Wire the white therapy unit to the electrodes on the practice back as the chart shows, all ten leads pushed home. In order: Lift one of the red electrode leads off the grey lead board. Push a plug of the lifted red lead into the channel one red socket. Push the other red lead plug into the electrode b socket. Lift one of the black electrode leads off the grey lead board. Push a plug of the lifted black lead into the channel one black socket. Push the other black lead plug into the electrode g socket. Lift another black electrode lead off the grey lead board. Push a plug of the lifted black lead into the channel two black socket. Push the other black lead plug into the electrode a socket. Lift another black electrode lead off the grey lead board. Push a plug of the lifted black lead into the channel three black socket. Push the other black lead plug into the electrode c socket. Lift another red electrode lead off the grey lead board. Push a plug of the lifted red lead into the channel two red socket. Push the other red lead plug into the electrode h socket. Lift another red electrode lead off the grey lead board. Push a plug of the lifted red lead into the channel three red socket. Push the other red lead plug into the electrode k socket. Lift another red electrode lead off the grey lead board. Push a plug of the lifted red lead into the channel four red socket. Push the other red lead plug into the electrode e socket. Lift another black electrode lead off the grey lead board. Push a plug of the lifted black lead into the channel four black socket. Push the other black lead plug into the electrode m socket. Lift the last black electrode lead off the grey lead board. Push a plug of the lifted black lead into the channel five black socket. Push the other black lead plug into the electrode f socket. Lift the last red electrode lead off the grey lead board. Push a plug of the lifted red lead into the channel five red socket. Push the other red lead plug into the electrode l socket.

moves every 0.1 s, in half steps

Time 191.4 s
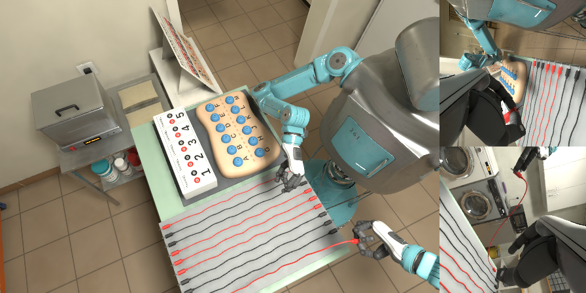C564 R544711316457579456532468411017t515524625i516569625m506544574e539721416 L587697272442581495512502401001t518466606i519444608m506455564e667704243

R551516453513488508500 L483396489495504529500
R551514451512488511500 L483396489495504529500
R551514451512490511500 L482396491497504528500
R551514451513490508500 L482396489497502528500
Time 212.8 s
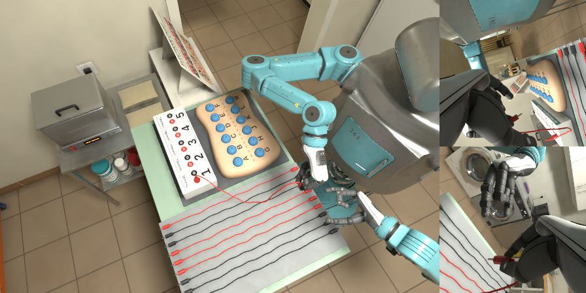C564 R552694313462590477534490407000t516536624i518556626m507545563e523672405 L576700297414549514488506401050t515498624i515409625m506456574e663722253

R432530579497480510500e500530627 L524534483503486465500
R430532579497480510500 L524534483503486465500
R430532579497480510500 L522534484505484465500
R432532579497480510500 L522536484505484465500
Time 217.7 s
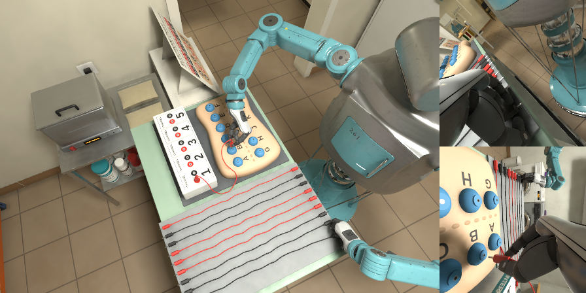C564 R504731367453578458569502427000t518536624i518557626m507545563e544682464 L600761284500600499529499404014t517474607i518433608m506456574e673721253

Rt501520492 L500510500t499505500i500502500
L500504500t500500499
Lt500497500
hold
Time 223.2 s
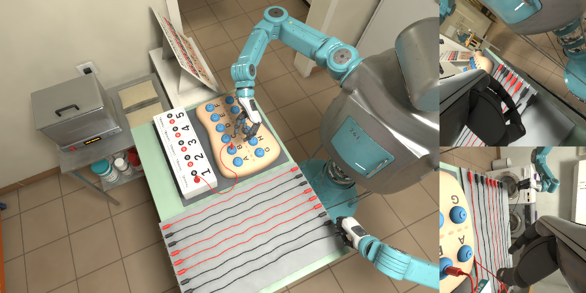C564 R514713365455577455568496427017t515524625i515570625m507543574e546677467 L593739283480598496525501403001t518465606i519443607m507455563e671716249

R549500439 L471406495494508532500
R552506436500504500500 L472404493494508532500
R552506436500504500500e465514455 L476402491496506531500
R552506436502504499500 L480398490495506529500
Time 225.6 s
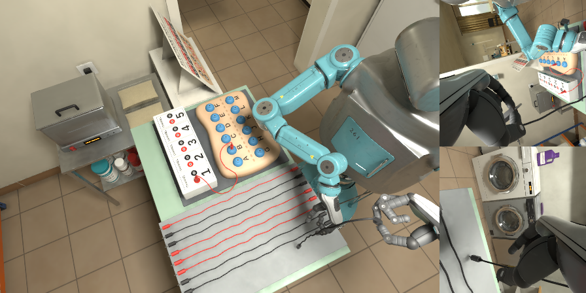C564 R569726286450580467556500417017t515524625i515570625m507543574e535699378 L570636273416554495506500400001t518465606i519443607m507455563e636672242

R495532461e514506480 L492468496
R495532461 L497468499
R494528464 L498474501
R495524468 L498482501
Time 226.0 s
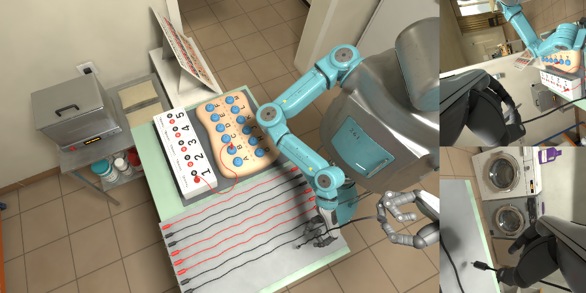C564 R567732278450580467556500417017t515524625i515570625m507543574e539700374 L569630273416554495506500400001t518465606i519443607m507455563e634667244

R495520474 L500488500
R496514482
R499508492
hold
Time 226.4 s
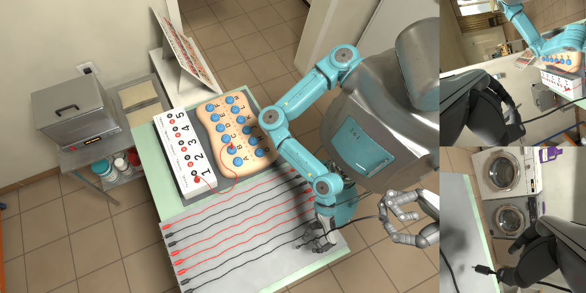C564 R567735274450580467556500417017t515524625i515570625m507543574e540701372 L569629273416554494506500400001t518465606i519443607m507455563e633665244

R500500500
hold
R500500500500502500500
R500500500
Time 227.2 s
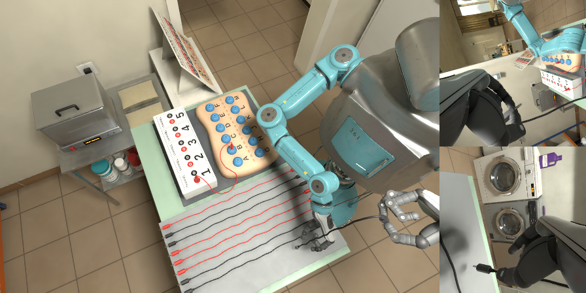C564 R565735276453580463561499421017t515524625i515570625m507543574e539701374 L569629273416554494506500400001t518465606i519443607m507455563e634665244

R480520509499484498500
R481532500499490498500
R482540491
R487540488
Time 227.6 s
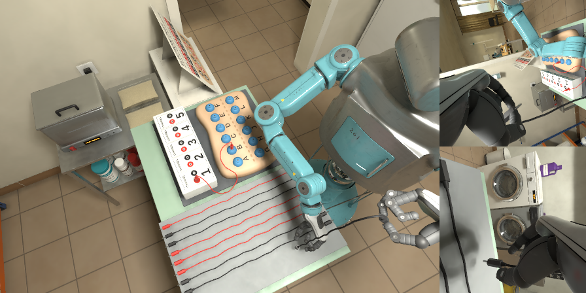C564 R561742275457581460566498425017t515524625i515570625m507543574e537703378 L569629273416554494506500400001t518465606i519443607m507455563e634665244

R490534489
R494524494
hold
hold
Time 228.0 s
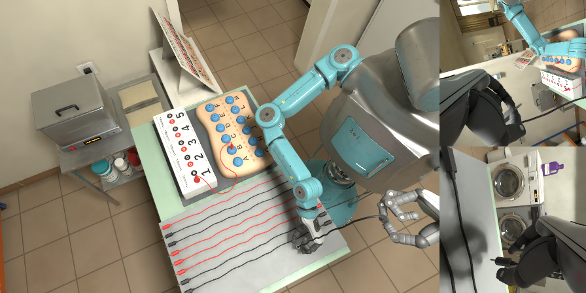C564 R560746274457581460566498425017t515524625i515570625m507543574e539705377 L569629273416554494506500400001t518465606i519443607m507455563e634665244

hold
R497502499501500502500t500506500i500495500
R495502498
Rt500506500i500495500
R497500499t500505500i500495500
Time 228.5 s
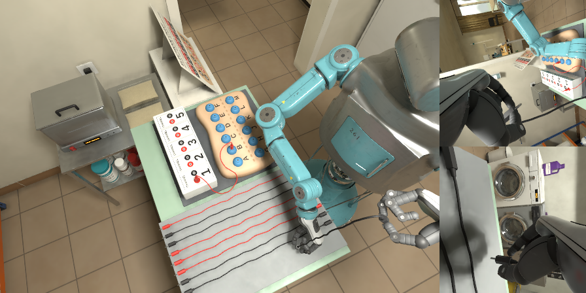C564 R560746274456581460566499425009t515530625i515565625m507543574e539705377 L569629273416554494506500400001t518465606i519443607m507455563e634665244

Rt500505500i500495500
R500500500t500505500i501495500
Rt500505500i501495500
Rt500503499i500497499
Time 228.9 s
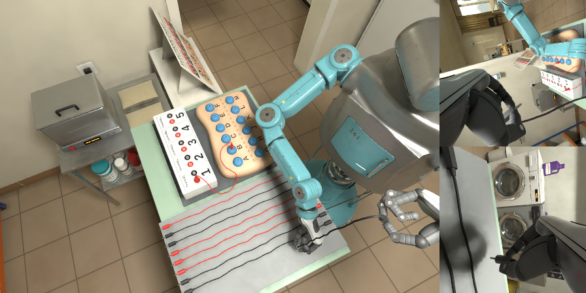C564 R560746274456581460566499425002t515535625i516560626m507543574e539705377 L569629273416554494506500400001t518465606i519443607m507455563e634665244

Rt500509497i501491497m500500498
Rt501515495i502486495m500500497
Rt502517494i503484494
Rm500500497
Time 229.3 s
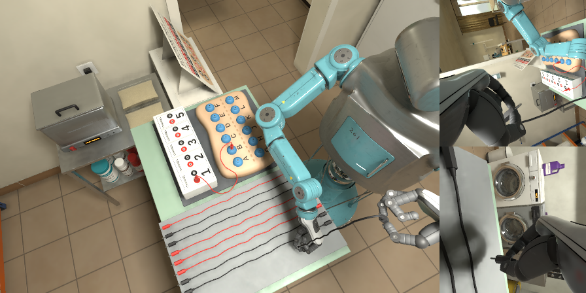C564 R560746274456581460566499425000t515537624i516558625m507543572e539705377 L569629273416554494506500400001t518465606i519443607m507455563e634665244

Rt502517494i503483494m500500497 Lt501491495
R499492503t502520492i503480492m500500497 Lt502489494i502509496
R498480505t502521491i503479491m500500497
R495460510m500500497 L499504503t502488494i502510496
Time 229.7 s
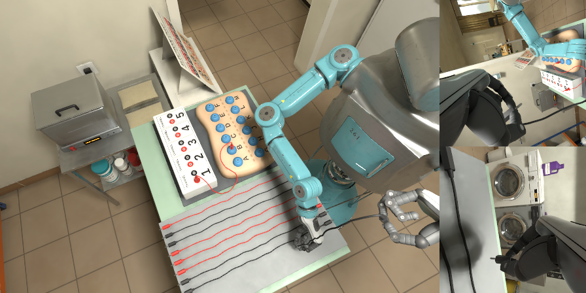C564 R559743275456581460566499425000t515537624i516558625m507543568e538704377 L569629273416554494506500400001t518465606i520443607m507455563e634665244

R493440515m500500497 L499508504500502500500i501511495
R483432525m500500497 L498518507501502502500
R471436531 L495526510499504503500
R452448540498502501500m500501497 L493538515499506503500
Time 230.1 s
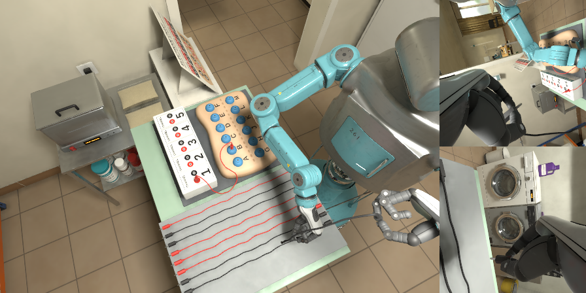C564 R555730280456580460566499425000t515537624i516558625m507544565e533697381 L568634275415553496504499400001t518465606i518443607m507455563e634669244

R432462549e466470560 L493546522499506504500
R420474555500504500500e467472571 L491554524499508504500
R414478557499504498500 L491556524499508504500
R414480557499504498500 L491558524499508504500
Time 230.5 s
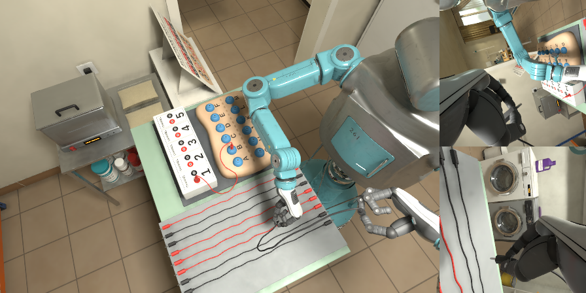C564 R537724292455580460564498423000t515537624i516558625m507545563e526692396 L567645280413549500499499400001t518465606i519443607m507455563e634679243

R412480558500504500500 L490558525500508506500
R412480558500506500500 L490558525500510506500
R412480558 L490558525499510504500
R412480558499504498500 L491558524499508504500
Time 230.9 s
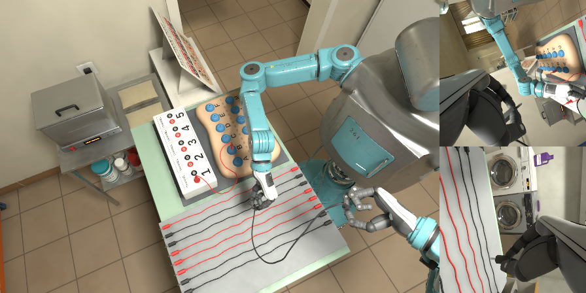C564 R519720305454580461561497421000t515537624i516558625m507545563e524689410 L564657285411546506493499400001t518465606i519443607m507455563e636691244

R412480558499506498500 L491558524499508504500
R412482558500506500500 L491558524499508504500
R412480558500504500500 L490560525499508504500
R412480558500504500500e502486537 L490560525499508504500
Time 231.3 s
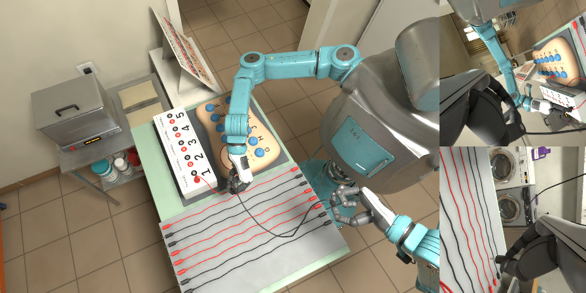C564 R500715317454580462559496419000t515537624i516558625m507545563e524687420 L562670291410543511487498401001t518465606i519443607m507455563e638702247

R412480558500504500500 L490558525499508504500
R414482557500504500500 L492558526499510504500
R416488557498504501500 L490558527500508506500
R418502556500504500500 L490558525500508506500
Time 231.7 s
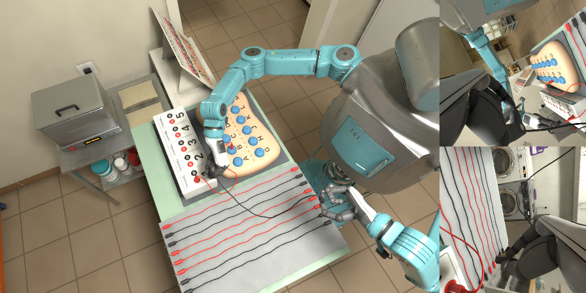C564 R482712330453580463556495418000t515537624i516558625m507545563e524685425 L560682297409539516481497402001t518465606i519443607m507455563e641712251

R422518555500504500500 L491558524499508504500
R434534546 L491556524499508504500
R449544535t504520492 L491554522499508504500
R467548522 L492548520499506504500
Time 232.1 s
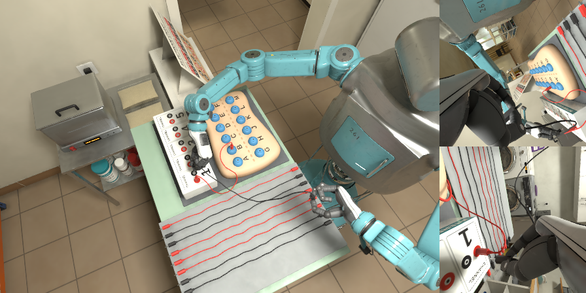C564 R469720339453580463555495417000t515537624i516558625m507545563e525688425 L558694302409536521476496403001t518465606i519443607m507455563e643720256

R483548512t503521492e501512497 L494538515499504504500
R495540504 L496526512499504503500
R498526501 L496518508
R500514500 L499510504500502500500
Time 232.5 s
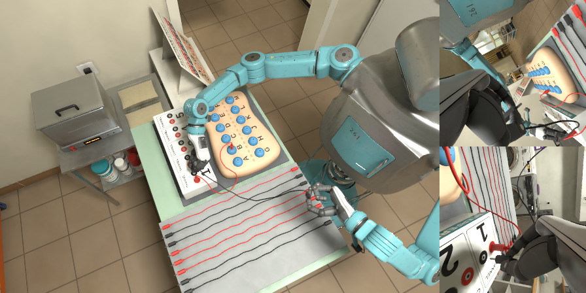C564 R467727340452580464555495417000t515537624i516558625m507545563e525691425 L557699304409534523474495404001t518465606i519443607m507455563e645724259

R500506500
hold
hold
R500506500499500498500
R501510502498500494500
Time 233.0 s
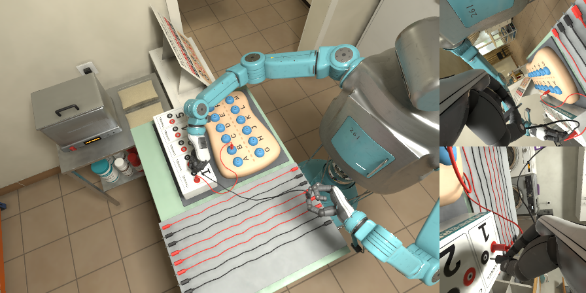C564 R467728340452580464555495417000t515537624i516558625m507545563e526691425 L557699304409534524473495404001t518465606i519443607m507455563e645724259

R501510502
R500508500
R500508500
R500510500
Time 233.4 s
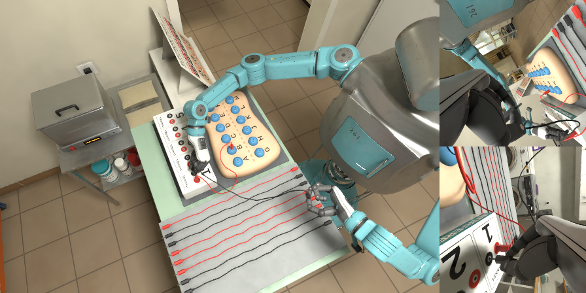C564 R468730340454581463555493417000t515537624i516558625m507545563e526692424 L557699304409534524473495404001t518465606i519443607m507455563e645724259

hold
hold
hold
hold
R500508500498500501500t503528487i505472486
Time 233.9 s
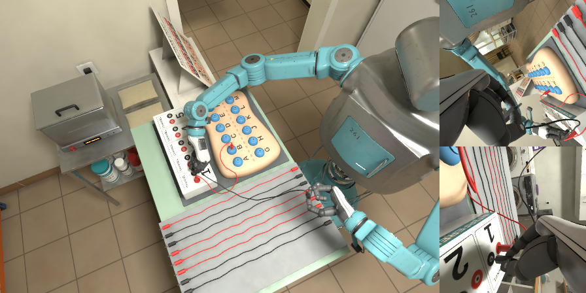C564 R468731340454581463555493417000t515537624i516558625m507545563e526693424 L557699304409534524473495404001t518465606i519443607m507455563e645724259

R499516503494500502500t504530486i506471485
R499520503
R499524503t505530486i506470485
R499524503
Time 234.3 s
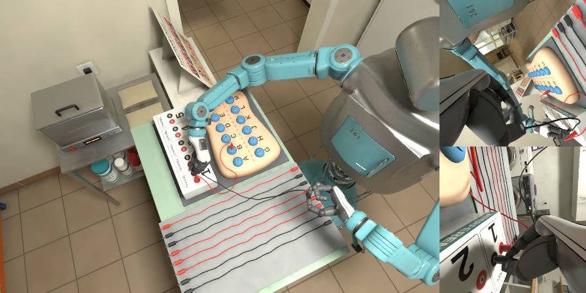C564 R468733340453579460555491417000t513538624i516558625m507545563e526695425 L558699304409534524473495404001t518465606i519443607m507455563e645724259

R497526503501500497500
R497526503 Lt500488494i502511494
R497516503
R498510501
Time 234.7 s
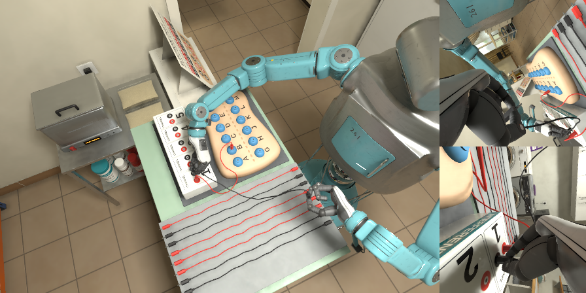C564 R468734340454579460555490417000t513538624i516558625m507544563e527696425 L558699304409534524473495404001t518465606i519443607m507455563e645724259

R499504498
hold
R500504500
hold
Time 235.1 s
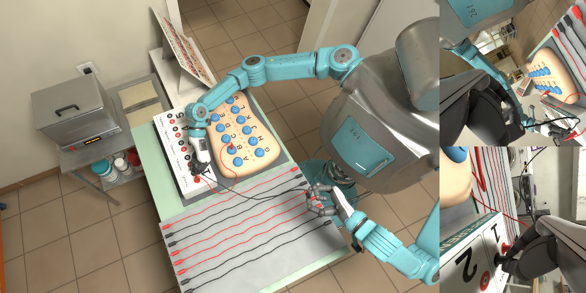C564 R468734340454580461555491417000t513538624i516558625m507544563e527695425 L558699304409534524473495404001t517465606i519443607m507455563e645724259

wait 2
Rt504521491i504478490m500500502
Rt502503498i501495497m500499504
Rt502490500i499508500m499499509
Rt501488501i498510500m499499506
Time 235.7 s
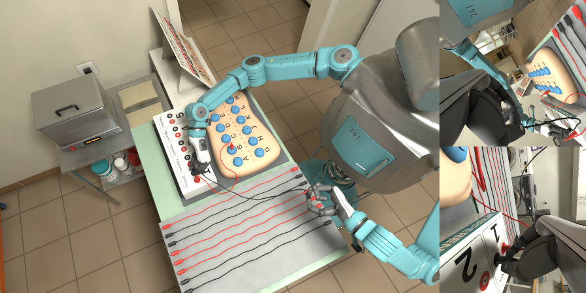C564 R468734340454580461555491417001t514536623i516559625m507543567e527695425 L557699304409534524473495404001t517465606i519443607m507455563e645724259

Rt501488501i498510501
Rt500494501i499505501m500500502
Rt500499500m500500502
Ri500501500m500500502
